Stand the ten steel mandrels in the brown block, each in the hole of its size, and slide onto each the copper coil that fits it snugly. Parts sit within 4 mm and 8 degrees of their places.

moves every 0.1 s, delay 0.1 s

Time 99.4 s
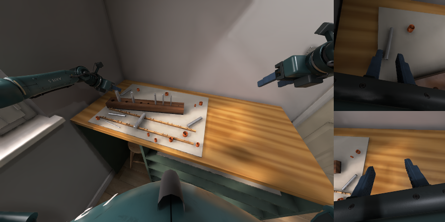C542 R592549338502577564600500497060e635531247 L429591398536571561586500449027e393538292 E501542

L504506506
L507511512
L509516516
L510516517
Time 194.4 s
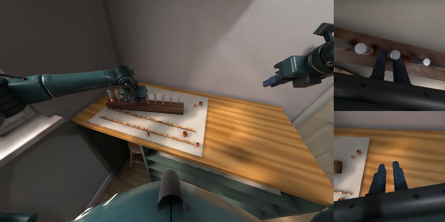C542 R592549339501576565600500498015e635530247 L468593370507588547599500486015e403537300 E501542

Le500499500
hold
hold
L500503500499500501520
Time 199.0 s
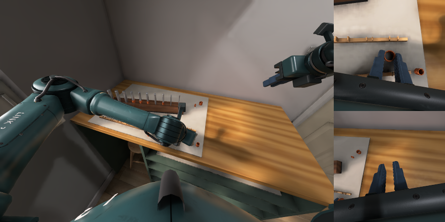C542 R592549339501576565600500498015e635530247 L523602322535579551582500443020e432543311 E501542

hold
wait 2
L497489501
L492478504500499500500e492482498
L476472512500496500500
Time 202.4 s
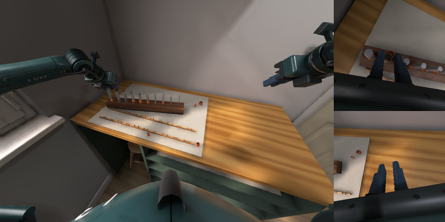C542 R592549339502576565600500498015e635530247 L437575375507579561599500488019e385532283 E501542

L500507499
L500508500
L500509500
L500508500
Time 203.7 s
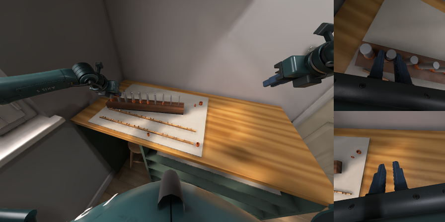C542 R592549339501576565600500498015e635530247 L437587375508578562599500488019e384536284 E501542

L500527500
L500521500
L500514500
hold
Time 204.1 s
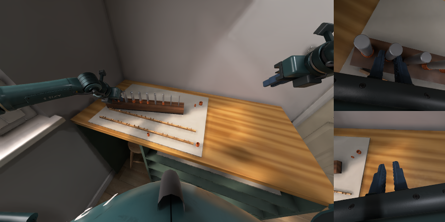C542 R592549339501576565600500498015e635530247 L437593375508578562599500488019e384539284 E501542

L500507500
L500504500
L500503500
hold
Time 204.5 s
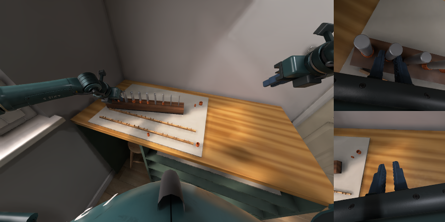C542 R592549339501576565600500498015e635530247 L437593375508578562599500488019e384539284 E501542

hold
L500503500499500500510
hold
hold
hold
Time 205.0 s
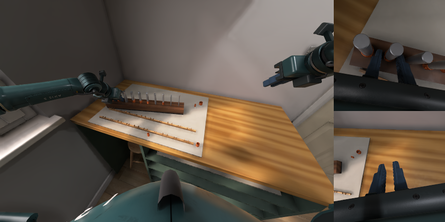C542 R592549339502576565600500498015e635530247 L437594375508579561599500488029e385539284 E501542

L500496496
L501487489500501500500
L507478478500504500500e491488487
L518472467500510500500
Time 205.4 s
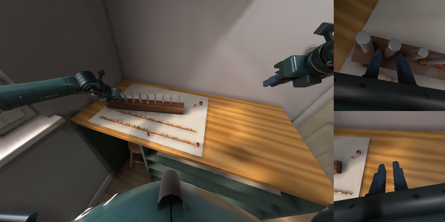C542 R592549339501576565600500498015e635530247 L438590372508579561599500487029e384538283 E501542

L532475461500517500500
L545484460500523500500
L554494461500527500500
L561500462500529500500
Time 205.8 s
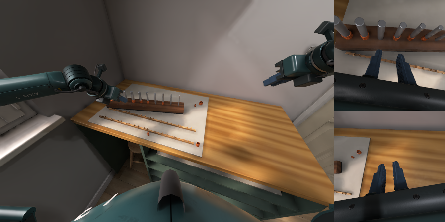C542 R592549339501576565600500498015e635530247 L455581354527579556590500457029e380534277 E501542

L561504464499530500500e512497516
L562505464499530500500e515497520
L560504464500530499500e517498521
L560505463500530499500e523501525
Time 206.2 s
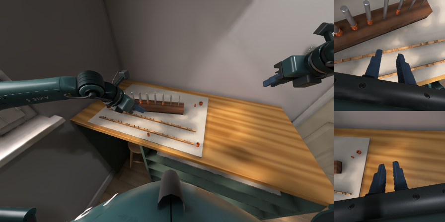C542 R592549339502576565600500498015e635530247 L477583340544579542569500427029e384534283 E501542

L560505463500530500500e527500528
L560505463500530500500e532501530
L558505464500529499500e535503529
L558506464500529500500
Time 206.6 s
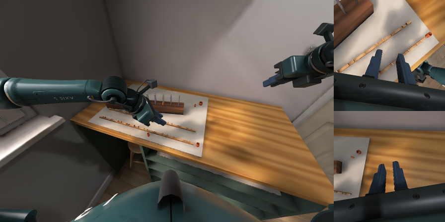C542 R592549339502576565600500498015e635530247 L502585324558579520531500405029e395534294 E501542

L553508467500526500500
L546509473500521500500
L535511481499515499500
L524512488499509499500
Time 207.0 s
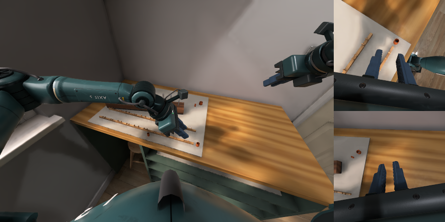C542 R592549339502576565600500498015e635530247 L522588311561579498497500400029e412536305 E501542

L513509495500504500500
L506505498
hold
hold
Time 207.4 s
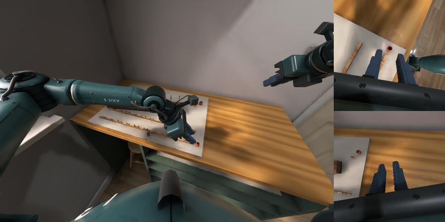C542 R592549339502576565600500498015e635530247 L528591309561579494491500400029e419539308 E501542

hold
hold
L503505499
L508511498
L511515498
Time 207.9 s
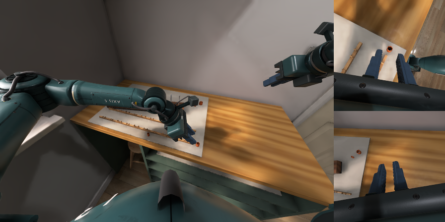C542 R592549339502576565600500498015e635530247 L528593309561579495491500400029e419539308 E501542

L512515498
L511515498e512504504
Re500499500 L510514498
L507509499
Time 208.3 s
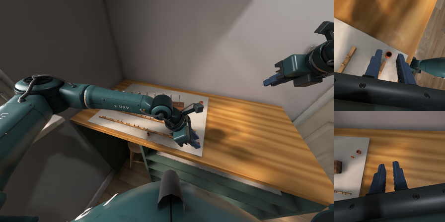C542 R592549339501576564600500498015e635530247 L533599308561579495492500400029e425542310 E501542

L504506499
hold
hold
hold
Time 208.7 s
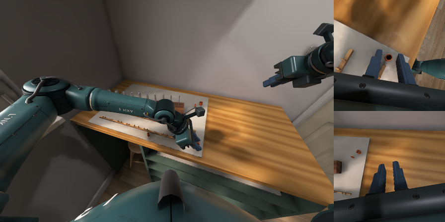C542 R592549339502576565600500498015e635530247 L534602308561579495491500400029e427543310 E501542

L500500500500500499471
hold
L500500500500500500500
hold
hold
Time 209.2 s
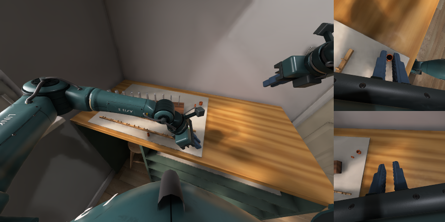C542 R592549339502576565600500498015e635530247 L534602308561579495491500400013e426543310 E501542

hold
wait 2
L499490501500499500500
L496479505500496500500
L487471516500487500500
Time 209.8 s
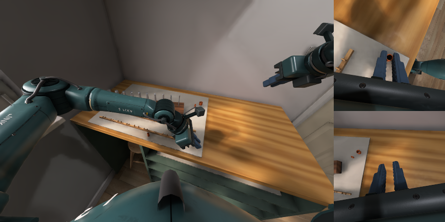C542 R592549339501576565600500498015e635530247 L534599308562579495493500400012e425541310 E501542

L476470526500477500500
L467472536500469500500
L461476541500464500500
L459480543500462500500
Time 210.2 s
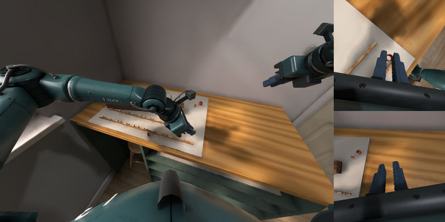C542 R592549339501576565600500498015e635530247 L524587320559579517527500404012e415533306 E501542

L457481543500461500500
L457481542499461500500
L457481541499461500500e491486493
L457482541500462500500e496486495
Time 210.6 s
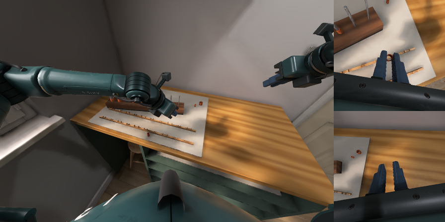C542 R592549339501576565600500498015e635530247 L506579338542579545574499432012e408528302 E501542

L458484540500463500500e499488497
L465489536500469500500
L473493532500476501500
L483499526500485501500
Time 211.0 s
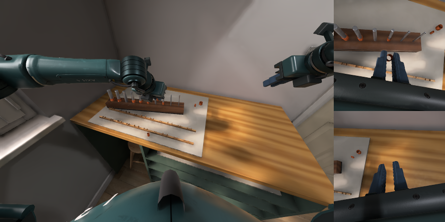C542 R592549339502576565600500498015e635530247 L490573354516579560597499475012e409525302 E501542

L492503519500492500500
L497504510
L500501503500499500500
hold
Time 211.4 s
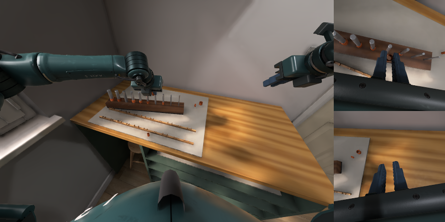C542 R592549339502576565600500498015e635530247 L487574361509579561599500486012e410525303 E501542

hold
L501501506
L502501512
L502501515
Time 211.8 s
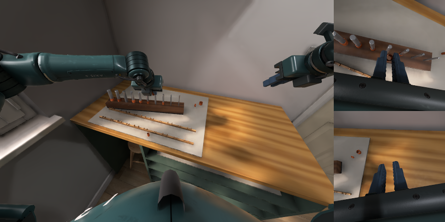C542 R592549339502576565600500498015e635530247 L487574362509579561599500486012e411525303 E501542

L502501514
L501502510
L501503506
L500503503
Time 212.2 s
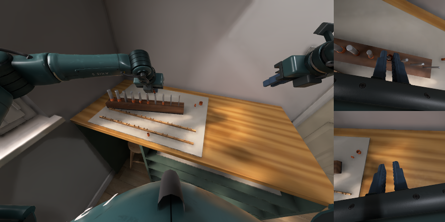C542 R592549339502576565600500498015e635530247 L488575367509579561599500486012e414527304 E501542

L500504501
L500506501
L500507500
L500508500
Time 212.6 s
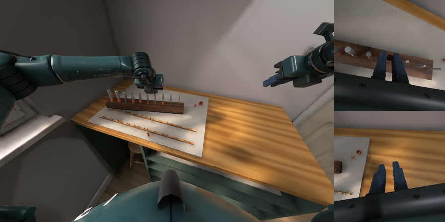C542 R592549339501576565600500498015e635530247 L488577368509579561599500486012e414528305 E501542

L500509500
L500507500
hold
hold
